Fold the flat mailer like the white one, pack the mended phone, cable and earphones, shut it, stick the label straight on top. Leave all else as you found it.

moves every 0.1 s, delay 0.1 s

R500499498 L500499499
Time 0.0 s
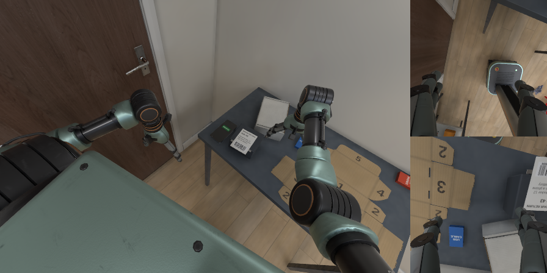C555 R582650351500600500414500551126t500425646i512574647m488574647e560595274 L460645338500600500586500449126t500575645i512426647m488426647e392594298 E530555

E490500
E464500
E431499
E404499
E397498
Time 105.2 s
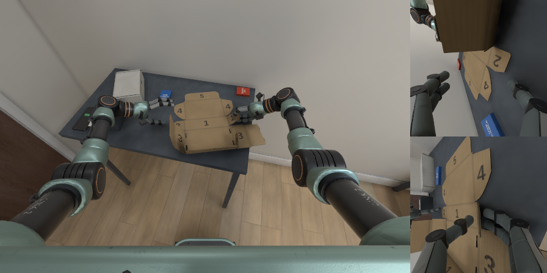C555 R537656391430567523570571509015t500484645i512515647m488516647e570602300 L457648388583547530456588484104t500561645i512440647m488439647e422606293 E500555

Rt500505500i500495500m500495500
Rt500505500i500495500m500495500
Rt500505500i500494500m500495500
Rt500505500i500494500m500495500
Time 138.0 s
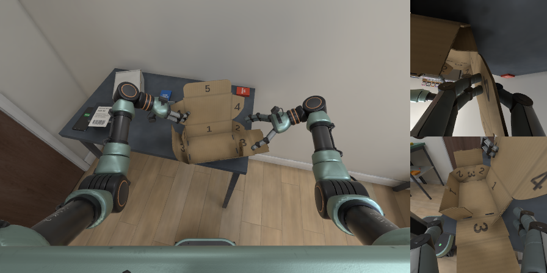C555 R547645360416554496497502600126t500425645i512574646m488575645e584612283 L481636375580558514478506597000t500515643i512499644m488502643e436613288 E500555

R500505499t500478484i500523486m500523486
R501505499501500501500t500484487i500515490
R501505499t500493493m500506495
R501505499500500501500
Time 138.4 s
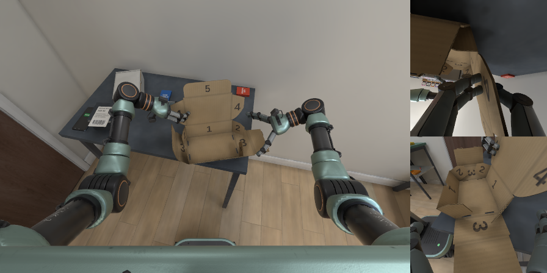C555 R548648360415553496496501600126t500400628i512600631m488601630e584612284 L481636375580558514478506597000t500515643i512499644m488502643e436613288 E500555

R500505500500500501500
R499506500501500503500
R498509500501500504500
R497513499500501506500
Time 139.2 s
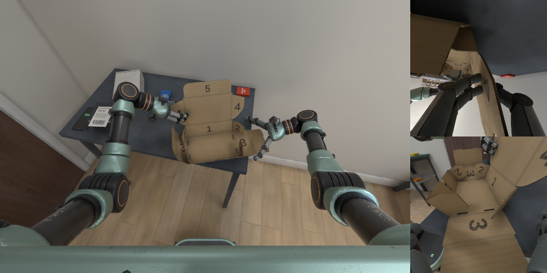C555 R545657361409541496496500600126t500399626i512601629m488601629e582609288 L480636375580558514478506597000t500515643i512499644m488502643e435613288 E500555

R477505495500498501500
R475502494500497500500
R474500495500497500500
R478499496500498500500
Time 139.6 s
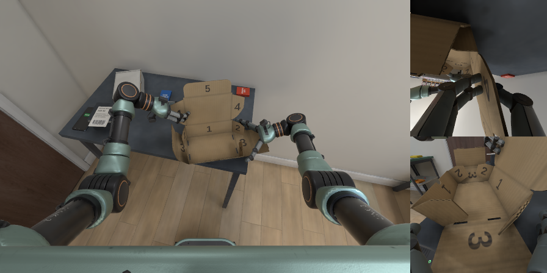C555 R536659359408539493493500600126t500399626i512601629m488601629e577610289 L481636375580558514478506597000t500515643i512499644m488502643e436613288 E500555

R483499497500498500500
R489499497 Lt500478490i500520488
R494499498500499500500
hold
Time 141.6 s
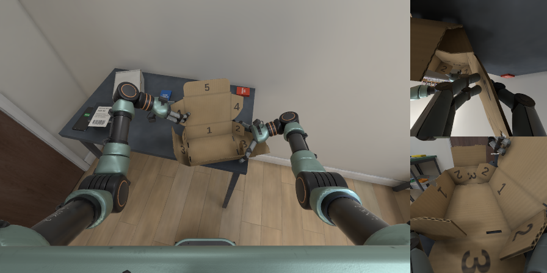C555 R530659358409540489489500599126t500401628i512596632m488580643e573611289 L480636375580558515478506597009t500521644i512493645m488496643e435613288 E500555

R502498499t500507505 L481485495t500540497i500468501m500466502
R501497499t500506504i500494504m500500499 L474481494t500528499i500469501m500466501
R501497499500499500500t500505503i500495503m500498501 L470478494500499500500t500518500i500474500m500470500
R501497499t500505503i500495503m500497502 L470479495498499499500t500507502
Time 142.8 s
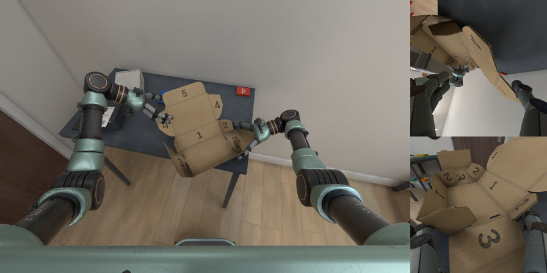C555 R531658358409540488487500599126t500418642i512579644m488579644e573610290 L462625373580558514473514595112t500569645i512440646m488440647e421610288 E500555

Rt500501500i500497501m500497501 Lt500499501
Rt500505503i500494503m500494503
Rt500508504i500492504m500492504
Rt500510504i500491503m500492503
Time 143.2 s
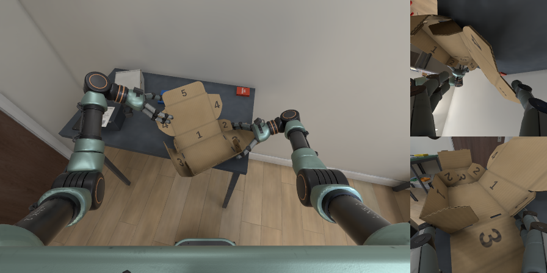C555 R532658358409540488487500599126t500421643i512575646m488574646e574610290 L462625374580558514473514595112t500569645i512440646m488440647e421610288 E500555

hold
Rt500504502m500498500
Ri500499500m500499499
Rt500501501m500500499 Lt500497500i500502500m500501500
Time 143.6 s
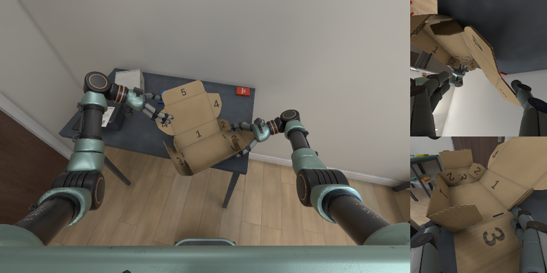C555 R532658358409540488487500599121t500428646i512567648m488566649e574610290 L462625374580558514473514595111t500568646i512440646m488440647e421610288 E500555

R502497499t500496498i500505498m500506498 L499501500i500511500m500510500
R506496500t500483490i500519491m500521491 L498504502t500498500i500513500m500512500
R512494500t500472482i500530484m500531484 L497508503497499499500i500512500m500511500
R516492501t500476482i500528483m500528483 L496511503494497498500i500512500m500512500
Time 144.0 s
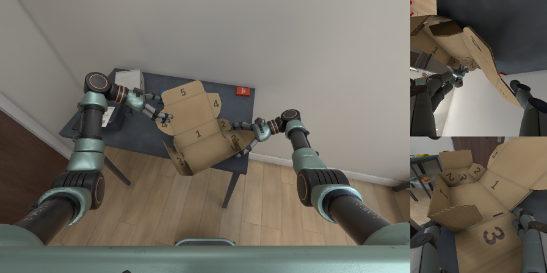C555 R533657359409540488487500599126t500423644i512573646m488573646e574610290 L462626374580558514474514595101t500566646i512449646m488447647e421610288 E500555

R519491501500501499500 L497514500490494497500i500512500m500512500
R519491501500503499500 L497516496487492496500i500505500m500511500
R516493501500507497500i500503498m500503498 L497517494485491495500i500505500m500505500
R513496501501511496500 L498516494484491495500t500491500i500502500m500501500
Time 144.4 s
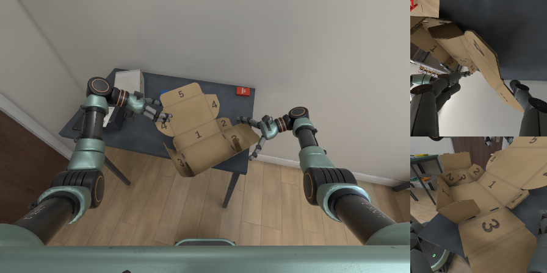C555 R540654359410541489489501599126t500400627i512599631m488600630e578609290 L460632374582556512468527591088t500566646i512461646m488461647e421610288 E500555

R509498499501511496500 L501515495485492495500t500480501i500510499m500507499
R507499499501509497500 L505516495485492495500t500469499i500518497m500517497
R504499500500506498500 L508515496484492495500t500461495i500527494m500526494
L509514497484491495500t500468493i500519495
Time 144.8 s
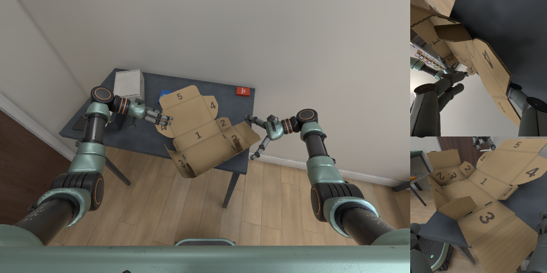C555 R544654360411546502503500600126t500399626i512601629m488602629e582614281 L460638373584553510460548578060t500547647i512470645m488469646e421611288 E500555

L507511497486492496500t500503500i500485503m500486503
L506510497489494497500
L504505498494497498500
hold
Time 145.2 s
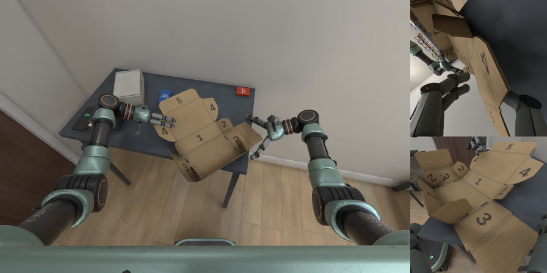C555 R544654361412547504505500600126t500399626i512601629m488601629e582615280 L464644372587549509456565562043t500532645i512472646m488472646e423612287 E500555

L500499499499499500500
hold
hold
L500498500499498499500t500498500i500502500m500502500
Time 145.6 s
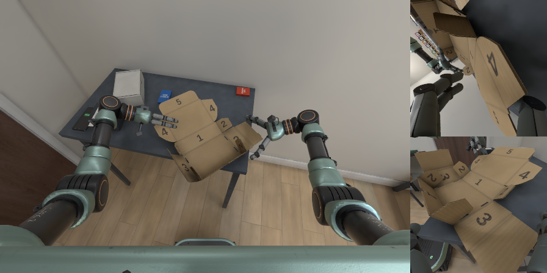C555 R544654361412547504505500600126t500399626i512601629m488601629e582615280 L464645372587549509456567559056t500537645i512464647m488464647e423612287 E500555

L499498500497496497500t500495500i500505500m500505500
L499498501496494496500i500505500m500505500
L499499501496494496500t500495500i500505500m500506500
L499499501496494496500t500495500i500505500m500506500
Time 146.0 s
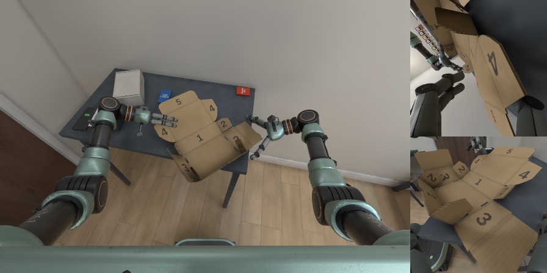C555 R544654361412547504505500600126t500399626i512601629m488601629e582615280 L464644372588546512455571555049t500534645i512468647m488468647e423612286 E500555

L499498500497494496500t500495500i500505500m500506500
L498499501497494496500t500495500i500505500m500506500
L498499501497494496500t500495500i500505500m500506500
L498500501497494497500t500495500i500505500m500506500
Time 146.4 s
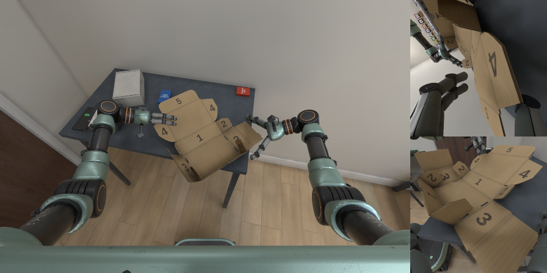C555 R544654361412547504505500600126t500399626i512601629m488601629e582615280 L464644373589542517455576547037t500529645i512473647m488474647e422613284 E500555

L498501500497494497500t500495500i500505500m500506500
L498501500498494497500t500495500i500505500m500506500
L498500500498494497500t500495500i500505500m500506500
L498501500t500495500i500505500m500506500
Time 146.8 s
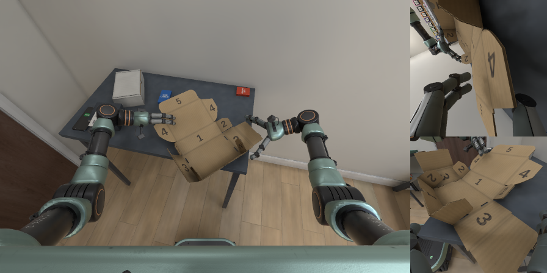C555 R544654361412547504505500600126t500399626i512601629m488601629e582615280 L463645374589539523455580540025t500523646i512479647m488481647e421615282 E500555

L498502501t500495500i500505500m500506500
L499502501t500495500i500505500m500506500
L499501501t500495500i500506500m500506500
Lt500494500i500506500m500506500
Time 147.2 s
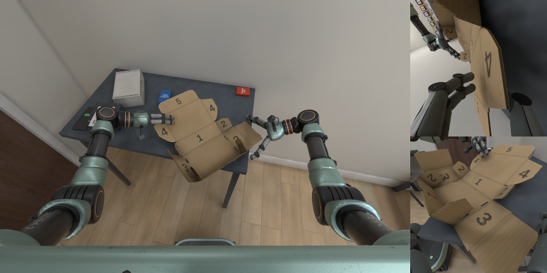C555 R544654361412547504505500600126t500399626i512601629m488601629e583615280 L462646375589538525455581537013t500517646i512485647m488488647e421615281 E500555

L500499499t500494500i500506500m500506500
Lt500494500i500506500
Lt500499499i500506499m500503499
Lt500489495i500507496m500510495
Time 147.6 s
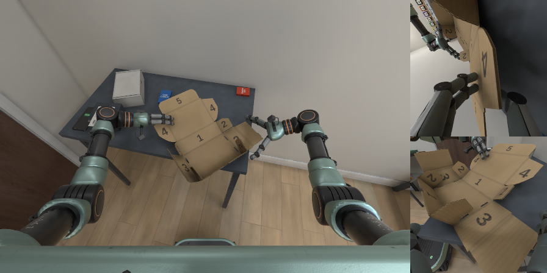C555 R544654361412547504505500600126t500399626i512601629m488601629e583615280 L462646375589538525455581538002t500512646i512492647m488494648e421615282 E500555

Lt500478488i500514492m500519490
Lt500470481i500520488m500524486
L501497499502501501500t500472482i500519489
L502494500505503501500
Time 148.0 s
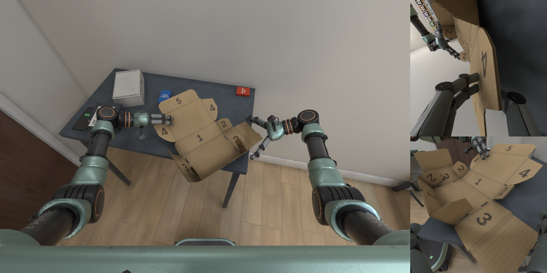C555 R544654361412547504505500600126t500399626i512601629m488601629e582615280 L462646375589538525455581538000t500510645i512495645m488496647e421615282 E500555

L504490502509505502500i500519490
L506487504511507502500
L508485504513509503500
L509485504513510504500
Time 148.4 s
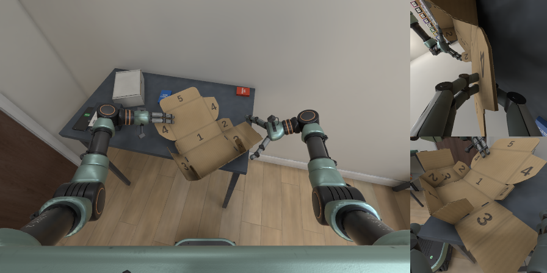C555 R544654361412547504505500600126t500399626i512601629m488601629e583615280 L464643376590537524456575549000t500509645i512494645m488496646e422614283 E500555

L510486504513509504500
L510486504512509504500
L506491502508506503500
hold
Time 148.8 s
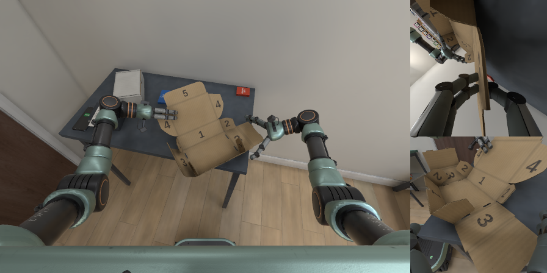C555 R544654361412547504505500600126t500399626i512601629m488601629e582615280 L468638378591538518460563567000t500509644i512494646m488496646e424611288 E500555

hold
hold
L502496500503502501500
L506493501507504502500
L509490503510507504500
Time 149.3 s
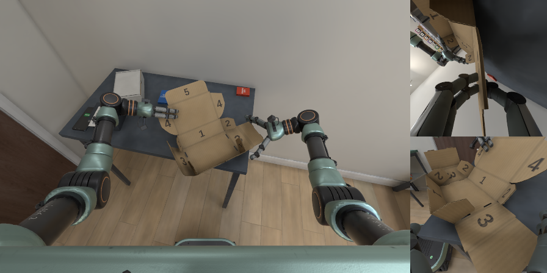C555 R544654361412547504505500600126t500399626i512601629m488601629e583615280 L468637378591539517461560570000t500509644i512494646m488496646e425610289 E500555

L510489503512509504500
L511488503513510504500
L510489502514510504500t500473484i500521489
L510490502514510504500
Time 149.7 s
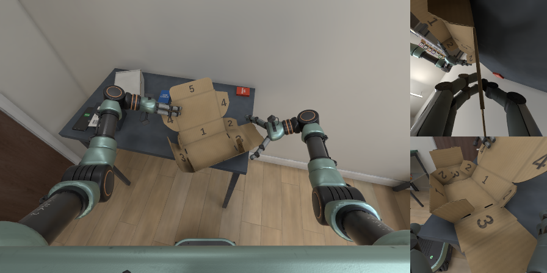C555 R544654361412547504505500600126t500399626i512601629m488601629e582615280 L472633380590541513468546583000t500509644i512493646m488497646e427608293 E500555

L510491502513510503500
L510491503512510503500
L509492504512510502500
L508494504511510502500
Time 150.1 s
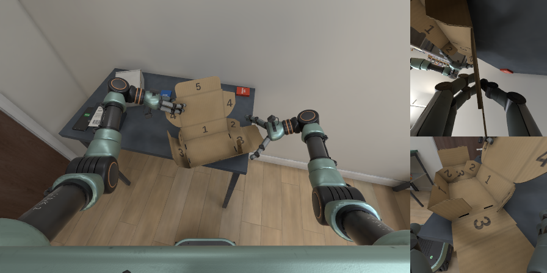C555 R544654361412547504505500600126t500399626i512601629m488601629e582615280 L476629381590543507479529593000t500509644i512493646m488497646e430604297 E500555

L506496503508508501500
L503497501505504501500i500523488m500521488
hold
hold
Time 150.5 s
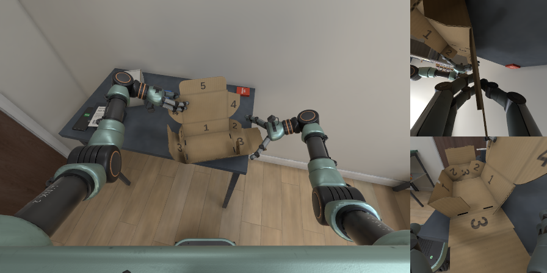C555 R544654361412547504505500600126t500399626i512601629m488601629e582615280 L479628383590544502489517598000t500509644i512493646m488497646e432600301 E500555

hold
R497503502500497503500 L500500499
R493508504500493505500 L500501499
R487510504500492507500 L500501499
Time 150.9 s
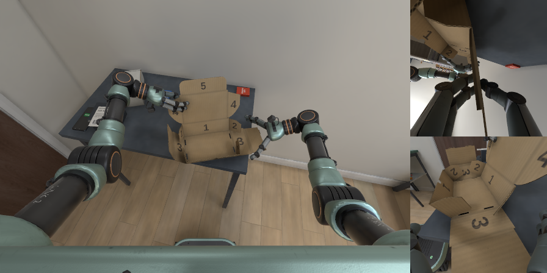C555 R544654361411546503504500600126t500399626i512601629m488601629e582614282 L479628383590544503489517598000t500509644i512493646m488497646e432600302 E500555

R481510502500492506500 L499501499
R477507498500495504500
R475504495501497502500
R477503494500498501500 L500499498
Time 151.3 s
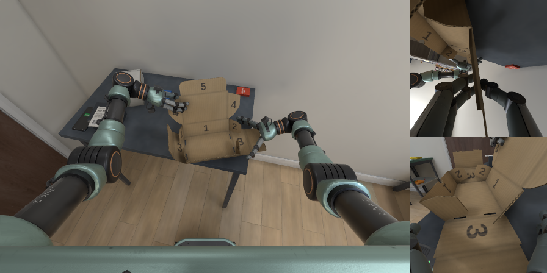C555 R537658362408538494493500600126t500399626i512601629m488601629e576607292 L479629383590544503489517598000t500509644i512493646m488497646e432600301 E500555

R479501495500497501500
R482500496
R487499497500498501500
R492499498
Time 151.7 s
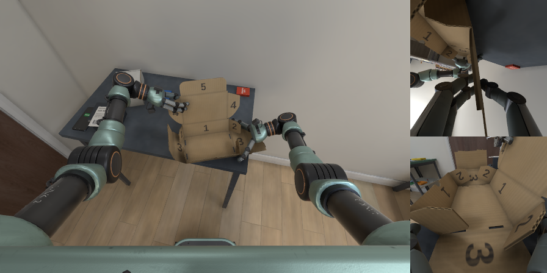C555 R528660360407536490490500599126t500399626i512601629m488601629e572608293 L479629383590544503489517598000t500509644i512493646m488497646e433600301 E500555

hold
hold
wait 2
R500498498t500504504i500495503m500496503 L500499498
R500497498500499499500t500512510i500487508m500487508 L500498497
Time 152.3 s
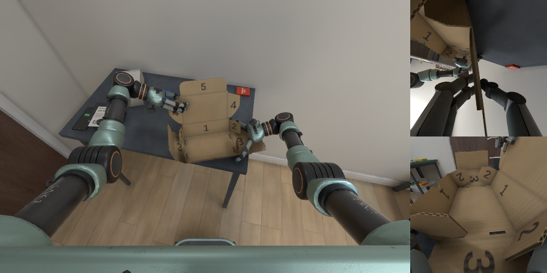C555 R526660360407535489489500599126t500399626i512601629m488601629e571608294 L479629383590544503489517598000t500509644i512493646m488497646e433600301 E500555

R501497497500498499500t500512510i500487508 L500498495501500500500
R500497498501498499500t500505504i500501499m500490506 L500497494502500500500
R500497497t500505503i500496503m500499501 L501497493503500500500
R499497498500498499500t500515507i500487507m500492504 L501497493
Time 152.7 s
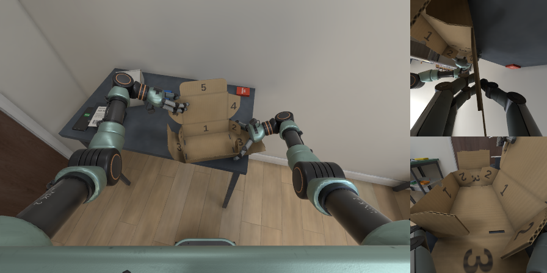C555 R527660360408537488487500599126t500408635i512593635m488589637e571607294 L479628382590544503489516598000t500509644i512493646m488497646e432602300 E500555

Rt500524510i500477511m500485507 L502497492502500500500
R499497499i500479510 L502497493502500500500
R499499497501499500500t500519507i500477509m500484505 L502497493502500500500
Rt500517507i500479509m500486505 L502497493502500500500
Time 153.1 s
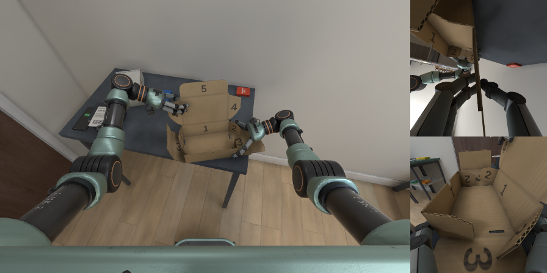C555 R527659360408537487486501599126t500423641i512584639m488577643e571607295 L479627379589544504489513598000t500509644i512493646m488497646e432605297 E500555

Rt500509505i500486507m500492504 L502497493502500500500
Rt500503502i500493504m500498502 L502498494502500500500
R498500498t500500501i500497503m500499501
Rt500499500i500499502m500501500
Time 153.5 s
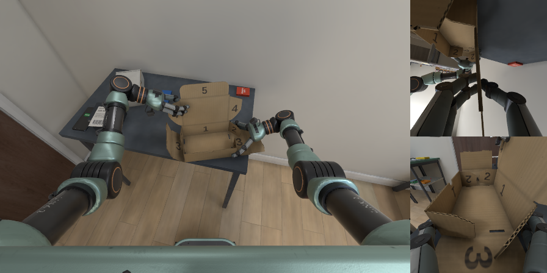C555 R527659360408537487486500599126t500423643i512580642m488575644e571607295 L480627377589545506489510599000t500509644i512494646m488496646e432608294 E500555

Rt500498499i500499501m500503499
Rt500498499i500499501m500504498
Ri500497501m500505497
Rt500499500m500505498
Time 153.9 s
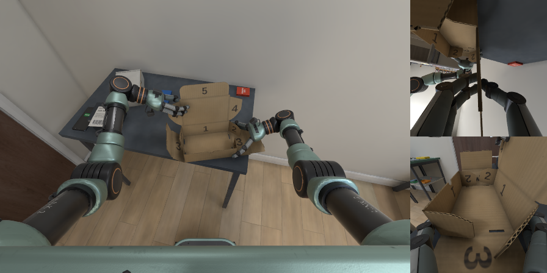C555 R527659360408537487486500599126t500419642i512584641m488578643e571607295 L480627377589545506489510599000t500509644i512494646m488496646e432608294 E500555

Rm500504498
Ri500497502
Rt500501500
R500499497t500501500 L502498497501500500500
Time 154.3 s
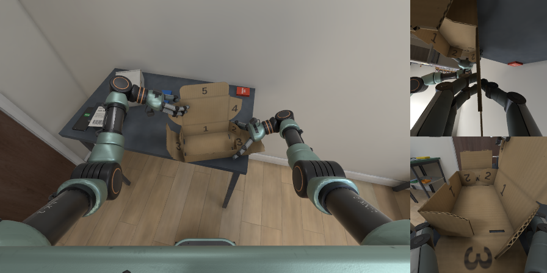C555 R527659360408537487485500599126t500416641i512584640m488583641e571607295 L480627377589545506489510599000t500509644i512494646m488496646e432608294 E500555

R501498497i500497502 L502498494
R503498497m500501500 L502498492501500500500
R503497497 L502498491501500500500
R503498498t500501501i500498501 L502498491502500500500
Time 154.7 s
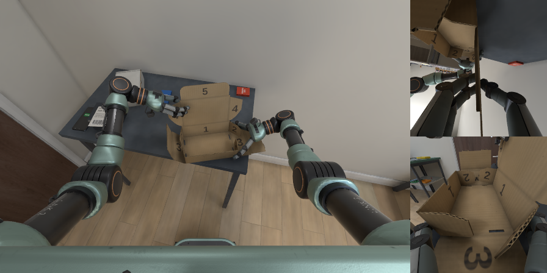C555 R528659360408537486485500599126t500416640i512584641m488584641e571607294 L480626375589545506489509599000t500509644i512494646m488496646e432609292 E500555

R501498498 L501498492
Rt500501501 L501498492
L501498491501501500500t500474485i500521488m500523487
L501498494
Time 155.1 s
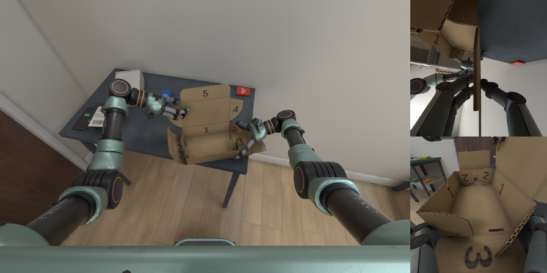C555 R529659359408537486485499599126t500415640i512583641m488585641e572607294 L481626372589545507488508599000t500509644i512494646m488496646e432612289 E500555

R498498500500502500500 L500499499501501501500
R497499501500503500500t500497497i500504497m500502498 L499499505501503501500
R496499501499504500500t500496497 L499499508500504500500
R497499501500504500500t500496497m500502498 L499499508500504500500
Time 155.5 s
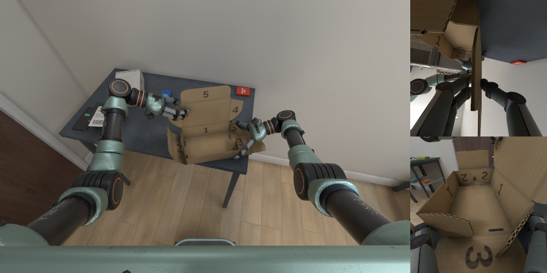C555 R528659360408537488486499599126t500415639i512583641m488585640e572608293 L481626372589545506491506599000t500509644i512494646m488496647e432612290 E500555

L499499504500502500500
hold
R500498499
R500498498i500494504m500495504
